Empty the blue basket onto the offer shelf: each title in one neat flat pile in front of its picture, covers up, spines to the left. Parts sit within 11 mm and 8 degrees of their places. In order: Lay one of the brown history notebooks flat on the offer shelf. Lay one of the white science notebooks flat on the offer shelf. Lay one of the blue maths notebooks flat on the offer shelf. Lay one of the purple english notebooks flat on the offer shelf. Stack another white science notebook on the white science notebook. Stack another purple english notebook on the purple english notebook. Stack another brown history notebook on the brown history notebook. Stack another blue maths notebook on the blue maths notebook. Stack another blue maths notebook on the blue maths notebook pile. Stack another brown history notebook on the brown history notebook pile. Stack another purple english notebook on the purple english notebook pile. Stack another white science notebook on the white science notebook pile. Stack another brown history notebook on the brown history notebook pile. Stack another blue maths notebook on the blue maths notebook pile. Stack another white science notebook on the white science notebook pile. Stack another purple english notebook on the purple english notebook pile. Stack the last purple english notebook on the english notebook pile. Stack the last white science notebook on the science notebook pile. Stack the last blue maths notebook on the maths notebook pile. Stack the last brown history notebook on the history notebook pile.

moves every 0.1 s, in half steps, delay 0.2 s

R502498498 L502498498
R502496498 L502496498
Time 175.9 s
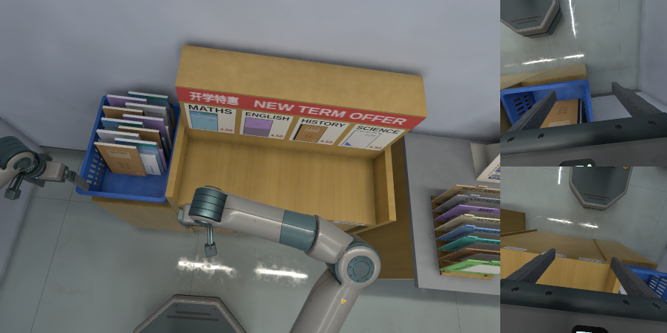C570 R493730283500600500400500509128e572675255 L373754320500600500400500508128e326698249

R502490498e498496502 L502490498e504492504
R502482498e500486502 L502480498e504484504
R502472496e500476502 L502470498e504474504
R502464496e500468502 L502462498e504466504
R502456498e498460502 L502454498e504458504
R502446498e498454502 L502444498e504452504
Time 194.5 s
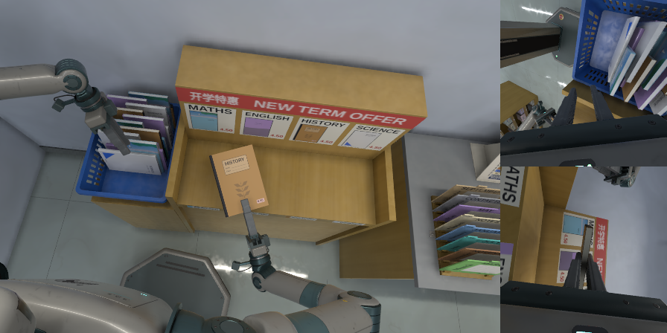C570 R524753310476477594502403477012e588701222 L420739347525593472474535590033e327655332

R642526521464526501500e541434479 L435572526535490535500
R641526525466526501500e536436485 L458560517521494525500
R637528525466526499500 L478546507512496512500
R623534525468524499500 L492526500
R606540521472520499500 L496510498
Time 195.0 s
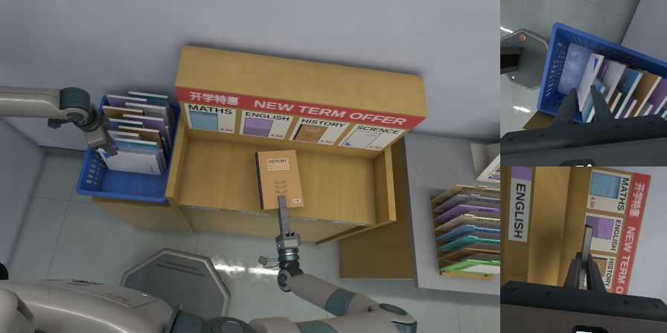C570 R556760315496506600501400506012e597686217 L405754353501600499463502593033e328657332

R574538514480516500500
R546530509488510500500
R520516504
R506506500
hold
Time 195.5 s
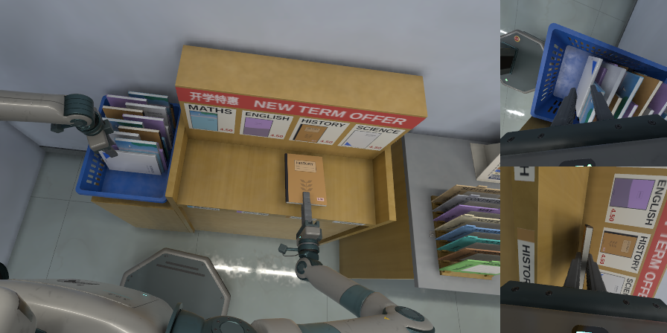C570 R576769319509524597502403524012e599682217 L405757353500600500462500593033e328658332

hold
hold
hold
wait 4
R498502500 L476508507500518500500
R498510502 L450518517500540500500
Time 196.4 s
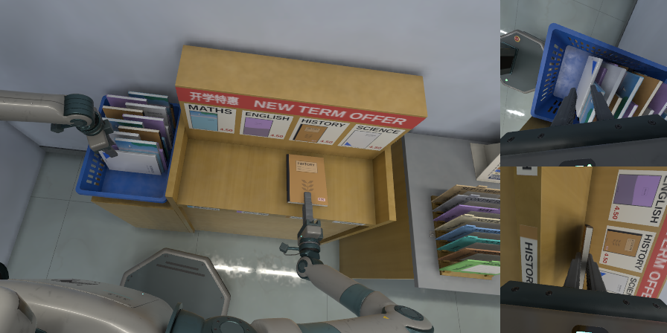C570 R576770319509524597503403524012e599682217 L405757353500600500462500593033e328658332

R498510502 L419530528502560500500
R498504500502500500540 L407540532502570500500
R498498498502502500540 L413556526502558500500
R498500498498502500540 L434570516500538500500
R500506496478500501510 L458576509500518500500
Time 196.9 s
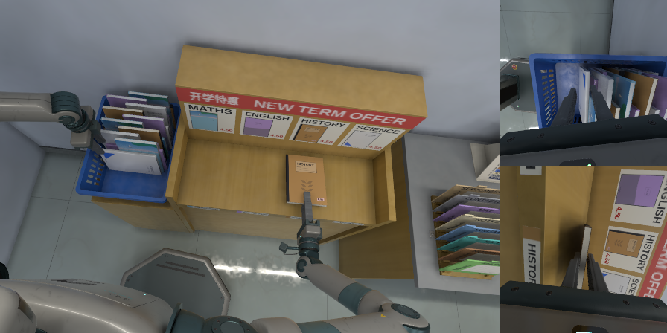C570 R576771319509524597503403524048e598684218 L389764359500600500502500600033e321658327

R502508494460500503500e524444501 L476572505
R500508490446500505500e530428503 L490562498
R494508486444500505500e526432507 L496550488
R491504472456498505500e520444500 L498532480
R491500460472498505500 L501518474
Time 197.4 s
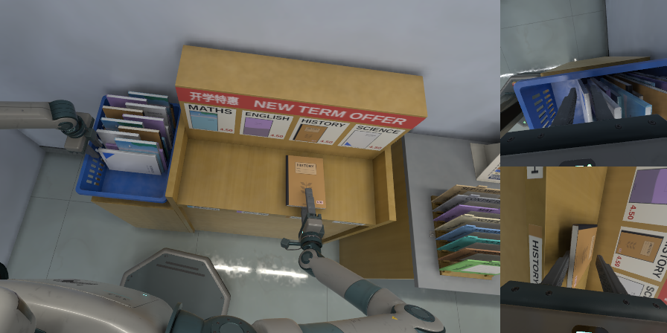C570 R576774318510551586505414550058e602674218 L384780359500600500510500599033e322665326

R493500446 L517514472
R493498444496500502482 L537518477e530516517
R487496454 L548522485
R479492473504500504500 L548520493
R462484485508502506500 L532514497
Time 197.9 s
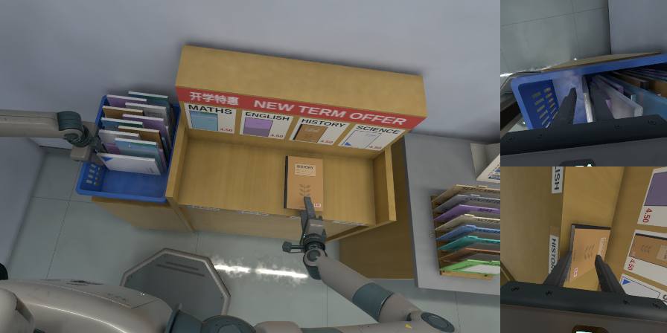C570 R574774308508561579507421561040e604667214 L389785355500600500510500599033e325668327

R444476487512504508500 L516506498500500500467
R430468482514508510500
R424466480514512510500
R422466480514514508500 L498498498
R422468482514514508500 L498496498
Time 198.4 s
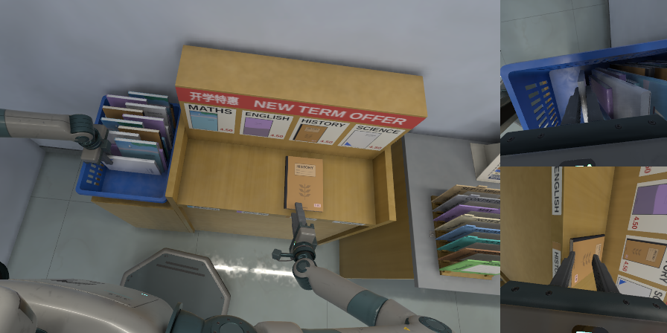C570 R563769304508555583514417554040e603670212 L393787354500600500510500599012e329670329

R424468482516516508500 L498480496
R426468484516518506500 L498460492
R426466486518518506500e471566521 L500422486
R426466490518516508500e467568523 L498386480
R426464494522516511500e463572521 L499360478
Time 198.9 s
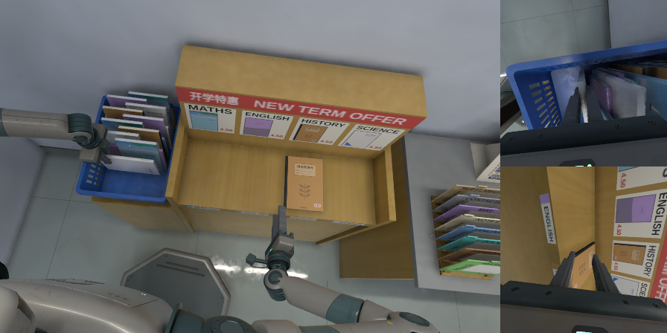C570 R546762301516546587525413542040e599682215 L393781353499600501510500599012e326667328

R428464496522514511500e458576517 L499350474
R426462496524512511500e454576515 L511352470498494496500
R426464498524510513500e452572515 L527356467494486494500
R422464498526506515500e450568513 L553368461488472488500
R422464500528504515500e450566511 L579384454484460482500
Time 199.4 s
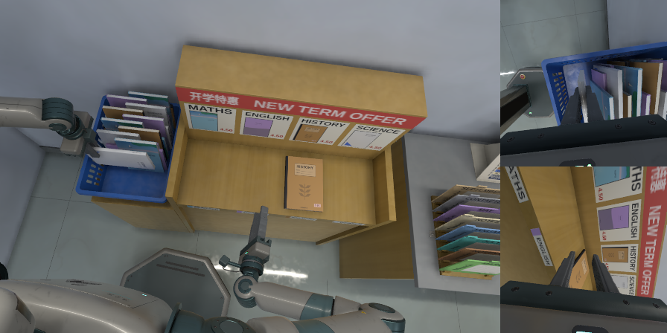C570 R529754300521533592537410524040e589698218 L394749348501600500507500600012e317651326

R422464500528500517500e452560509 L607414449479448475500
R420464500528498519500e452556509 L629440443477438471500
R418464500528494521500e454550511 L643464441473432467500
R418464500528494521500e452548513 L652478440473428465500
R418462500528492521500 L654484440471426465500
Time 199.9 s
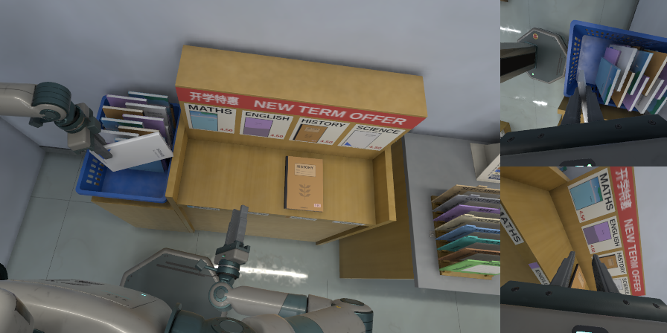C570 R513747301519518597548412507040e581710220 L415732338518598491473514595012e320647328

R416462500527492523500 L656484440471424465500
R416462502527490523500 L655484442471424463500
R416464502525492525500e443544521 L655484444473426463500e560582513
R418464502525494523500e439544525 L649484446473428463500
R422466502523494523500e437542524 L641482449475432465500
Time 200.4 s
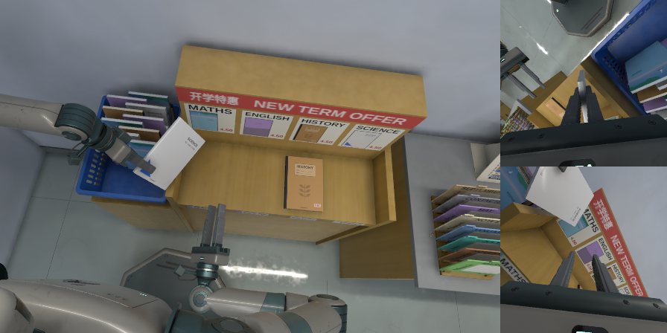C570 R492738302511498599564423491040e566722223 L452728324550586492430546555012e334662334

R438472502520496516500e450532519 L613484459481444472500
R456478501512498512500 L581488472487460478500
R476488499506498506500 L546492483492478486500
hold
R496498498
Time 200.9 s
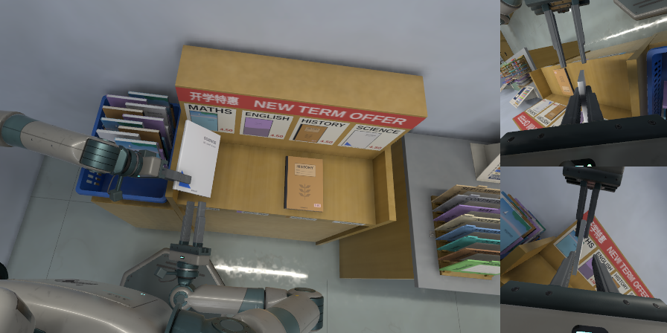C570 R479733302510487599573434483040e556729227 L475726317567574503426565517012e348682334

hold
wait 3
R502500496
L500496498502500498500
hold
R500500498
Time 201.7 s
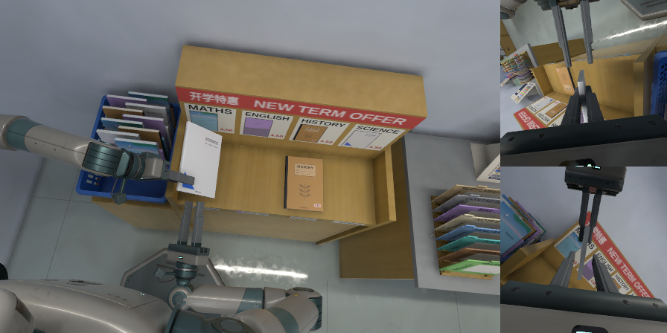C570 R479733302510486599573434484040e556729226 L476726316567574503427566516012e348683333

hold
hold
R501494528502502500500
R505490556
R506486578e501492554
R508488578e505488554
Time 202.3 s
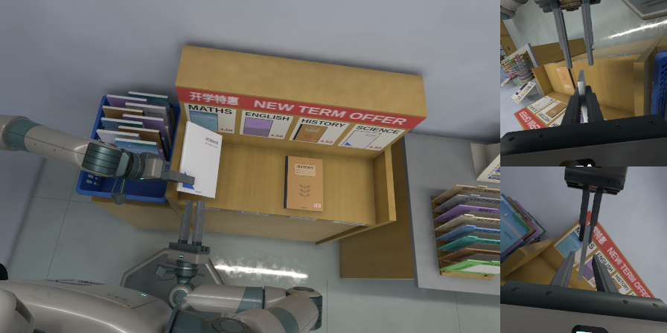C570 R480732307510485598573434483040e555729229 L476726316568574504427566516012e348683333

R505490552
R501494524500500500460
hold
R500498496
hold
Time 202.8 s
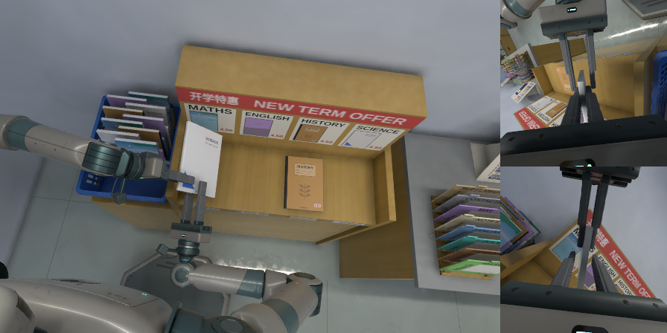C570 R481731318511485598573434482022e556728236 L476726316568574503427566516012e348683333

L500498500500500500518
hold
hold
hold
R502498498 L496498496500500500540
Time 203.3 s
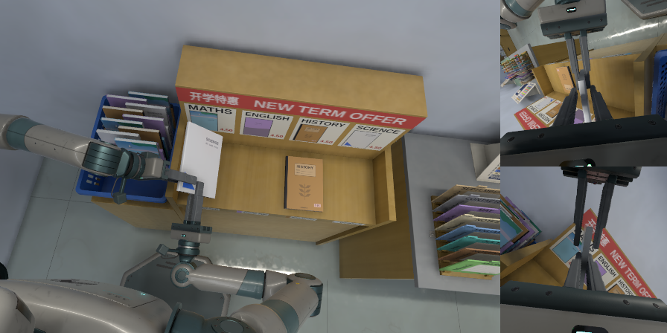C570 R481731317510486598573434483012e556728236 L476726317568574503427566517030e348682333

R512506498502500498500 L488488496
R530518499 L474476499502502502500
R564530498498498492500 L454468509506512506500
R598536496494498488500e581446480 L437474520510526512500
R628534493492498482500e603424474 L429500536512544520500
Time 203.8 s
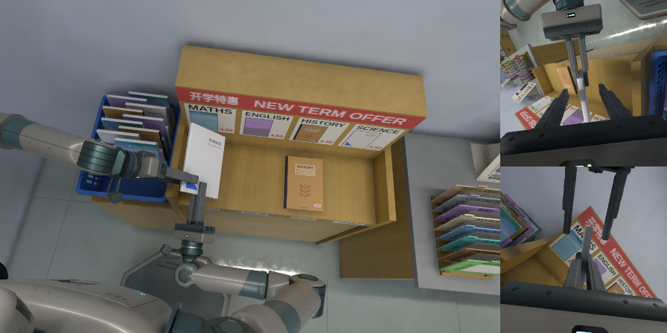C570 R486734317510486599572433483012e560725234 L472723317567574503427565519070e345679334

R642530491490500480500e605414471 L429526552513558526500
R646526494489500478500e599408464 L432544564509566530500e499404526
R644524494489500478500e589408464 L432548568507568532471e521424529
R642522491489500476500e579406464 L432548570507570530500e535450527
R644522492489500476500e571408464 L430550570511572528500e543472523
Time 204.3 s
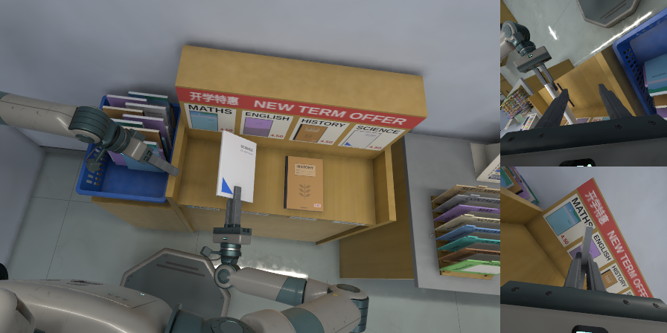C570 R517742316507494600561421491012e583706226 L456728329548586485432548555068e340658338

R644522492489500476500e561410463 L428552574519576526500
R644522494491500476500e553414467 L428552578529580527500
R644524494489500476500 L428552584539584527500
R644522494489500476500 L430552586545584525500
R644524494489500478500 L438558579541574523500
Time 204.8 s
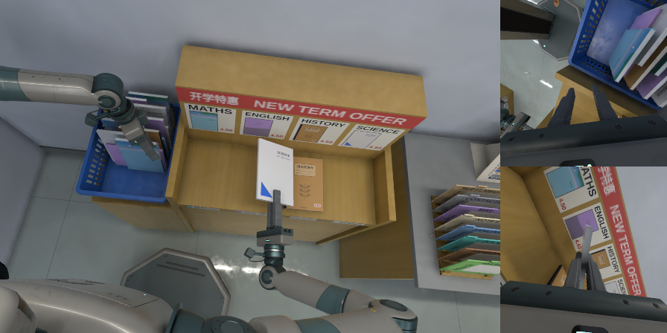C570 R549748315505503600545411500012e597685218 L441740347518596480469524592041e348653343

R642522493489500476500 L448560565536562521500
R642522493489500476500 L465556543524540515500
R642522493489500476500e514458490 L481544522514522508500
R642522493489500476500e510470496 L492528508
R640522495489502476500e508476500 L496512502504502500500
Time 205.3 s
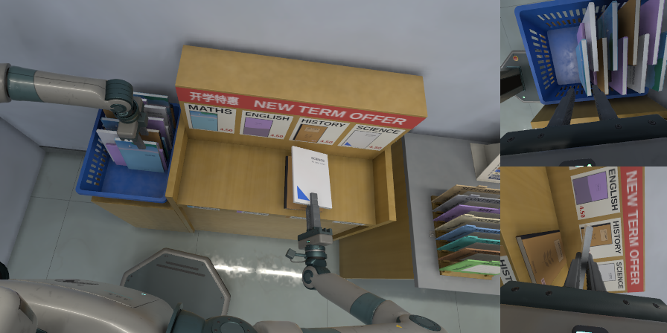C570 R582754314505512599528405510012e603672212 L431753360500600499509501600041e353654344

R638526495489502476500e504488504
R632528497489500478500
R616540499489500478500
R594550504490502480500
R562550506492502484500
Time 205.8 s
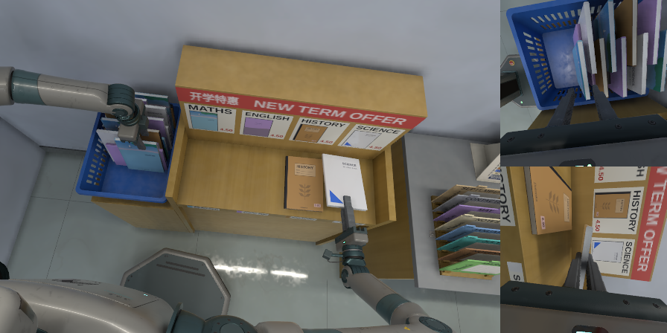C570 R613761313507521598510403520012e603669213 L431754360500600501510499599041e353655344

R536540505496502490500
R514522502498502494500
hold
hold
hold
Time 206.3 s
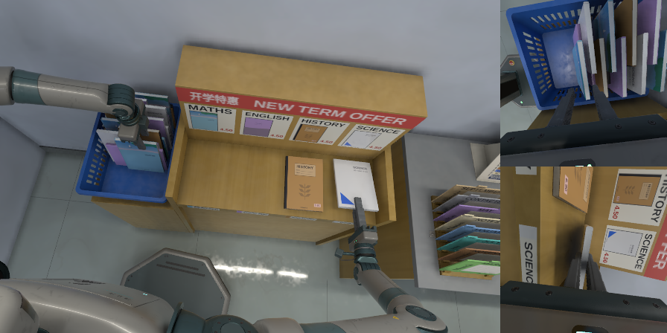C570 R622770314510525596503403524012e601676217 L431754360500600501510499599041e353655344

R498496498
L498500498
R498502500 L498514500
R496506500 L496534502
R496506500 L496556502e516532498
R496502500502498498540 L496570498e522538499
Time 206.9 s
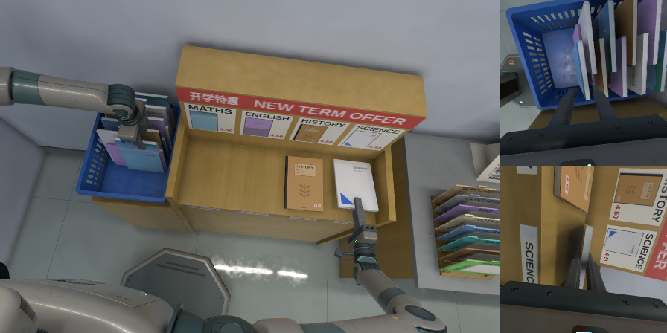C570 R622771314510525596503403524012e601676218 L431756361500600501510499599041e354657344

R498500500502498498540 L498568486
R498500498498500500529 L497556472
R498502496482500502500 L495536462
R498506494462500503500 L495520460
R498506490448500505500 L495508472
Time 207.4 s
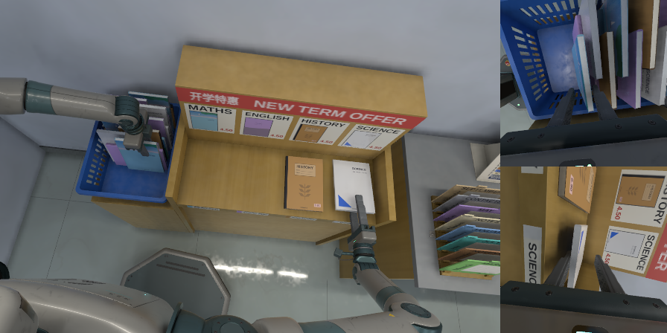C570 R622772315509525596502403525059e601676218 L431770358500600501510500599041e356664343

R494506484442500505500 L496504484500500500460
R493504472454500505500
R491502460470498503500
R491500448486498502500 L498498500
R491496444494500500482 L498496500
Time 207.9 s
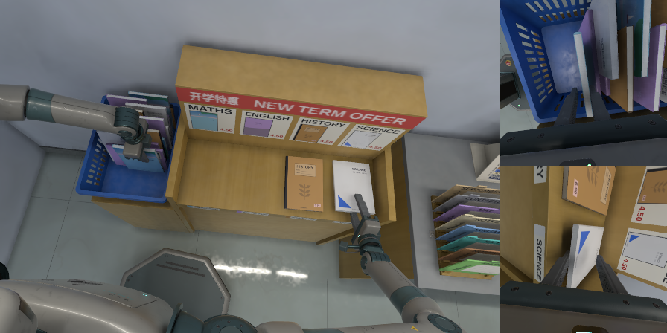C570 R622774311508558581506419558058e606662213 L430772354500600501510499599011e355666342

R479494455502498500500 L498482498
R459490473508496500500 L498462498
R424484484516490502500e500500498 L498424496
R392478487524484503500 L498390494
R366472487528478505500 L498366492e480420510
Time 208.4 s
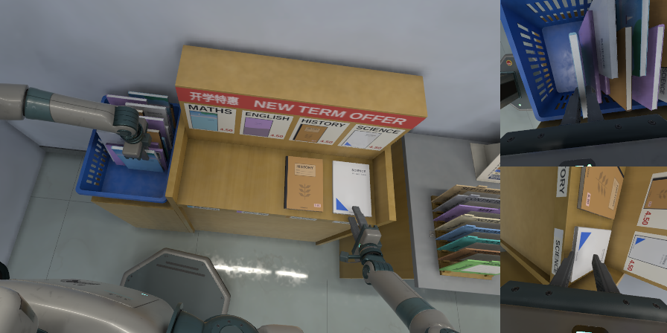C570 R617774302507559580505419559040e606659208 L430768354500600501510499600012e354663342

R352472484530474507500 L496356492498500500500e480414508
R346470484532470509500 L494356490494498498500e480416504
R346472484532468511500 L490362488488496496500e474424497
R344472486534466513500 L486372486476488491500
R346470488538464515500 L484384482464482485500
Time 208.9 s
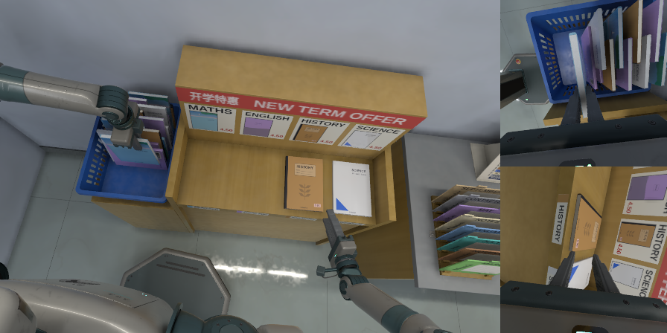C570 R587768299489540591500409540040e605663208 L430739352501600499509501600012e348645343

R344470490540466515500 L501410478454478481500
R348468492542468515500 L527434475451476479500
R350468496542474513500e469582541 L563464470449474479500
R354470498544478513500e463588545 L593486466449474479500
R354470500544482511500e455594545 L609500467449474479500
